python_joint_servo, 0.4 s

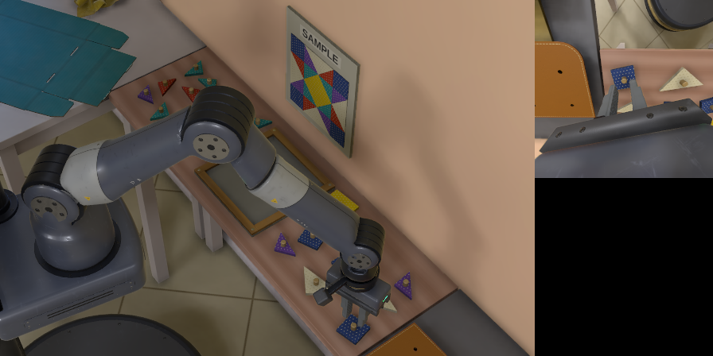R joints 38 59 71 0 50 -65, 485 -331 56, 0 -1 -100, -47 89 -1, 24. Torso joints 532. Base. Camera -40 -1082 1496, 28 59 -76, 90 -43 -1
arm.servo_j([0.661, 1.035, 1.232, -0.004, 0.868, -1.143])
arm.gripper.move(0.024)
torso.move(0.532)
base.move(0.000, 0.000, 0.000)

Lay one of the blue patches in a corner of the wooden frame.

arm.servo_j([0.661, 1.096, 1.225, 0.004, 0.809, -1.148])
arm.gripper.move(0.000)
